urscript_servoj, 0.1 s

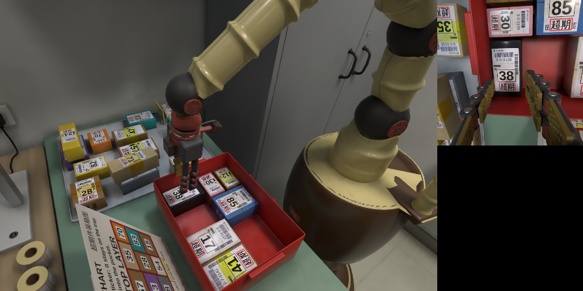R joints 5 7 32 95 -11 44 -10, 567 -78 147, 4 -13 -99, -22 96 -14, 48. Torso joints 156. Base. Camera 657 396 672, -28 -71 -65, -94 33 5
servoj([0.0814, 0.1168, 0.5500, 1.6668, -0.1843, 0.7637, -0.1791])
rq_move(162)
set_torso([0.156])
set_base([0.000, 0.000, 0.0000])

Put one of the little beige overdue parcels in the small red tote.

servoj([0.1785, 0.1854, 0.4782, 1.5678, -0.0165, 0.9044, -0.4058])
rq_move(134)
set_base([0.000, 0.000, 0.0001])
